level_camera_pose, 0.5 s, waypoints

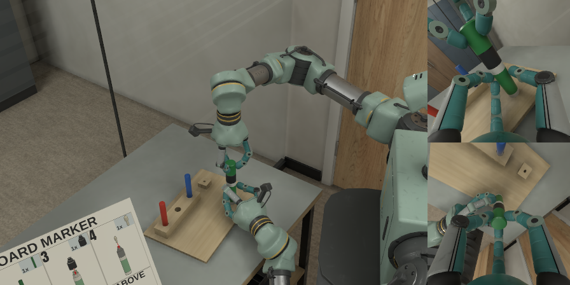R 1 846 993, 0 100 1, 51 -1 86, 21, tips 0 -18 145, 16 10 145, -16 9 145. L -1 930 983, -45 3 89, 89 0 45, 24, tips 0 28 146, 10 -13 142, -9 -13 141. Base. Camera 995, -3 61 79, 100 5 0
R500712498500600501551499586021t500500500i500500500m500500500 L500732496455503589589500545024t500500500i500500500m500500500 B500500500

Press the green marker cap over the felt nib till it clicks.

R500712498500600501550499587025t500497500i502501500m498501500 L502730489457508590590500543052t500507501i520496505m478495505
